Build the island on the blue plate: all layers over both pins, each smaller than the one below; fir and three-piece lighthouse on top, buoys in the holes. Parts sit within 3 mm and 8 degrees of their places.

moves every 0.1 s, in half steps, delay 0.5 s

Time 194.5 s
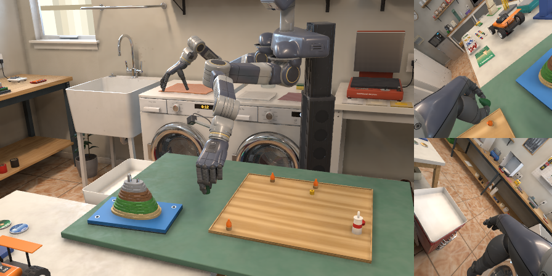C520 R452609735500600500400500498096t515488623i521606624m504606625r487607622l472604602e513598793 L488633510499600500542500591005t515465624i515434625m507456567r490458560l479459555e501570609

L400480541499514501500
L420492533500512503500
L452516521501508501500
L480522510
L496512504i500504499
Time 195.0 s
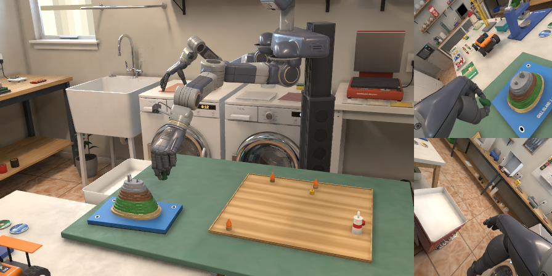C520 R452609735500600500400500498096t515488623i521606624m504606625r487607622l472604602e513598793 L453626524500600500556500583005t515465624i516434626m507456568r490458560l479459555e498571616

hold
L503496503l500501500
hold
hold
hold
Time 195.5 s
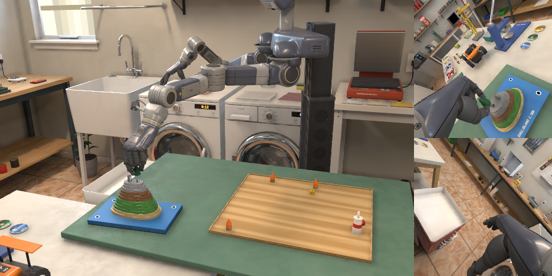C520 R452609735500600500400500498096t515488623i521606624m504606625r487607622l472604602e513598793 L437628530500600500562500578005t515465624i516434626m507456568r490458560l479459555e499574614

hold
L504496502
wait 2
L503498500
hold
L505504503497500505500
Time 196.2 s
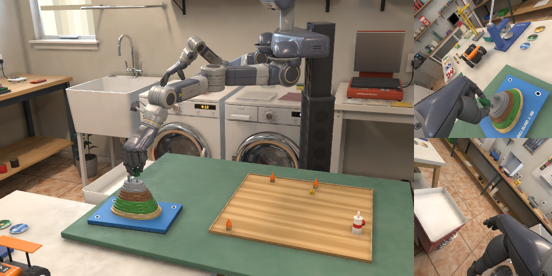C520 R452609735500600500400500498096t515488623i521606624m504606625r487607622l472604602e513598793 L437628530500600500562500578005t515465624i515434625m507456568r490458560l478460555e499574614

L505510506495500510500
L505512506
L505510503
L504510502
L501510501
hold
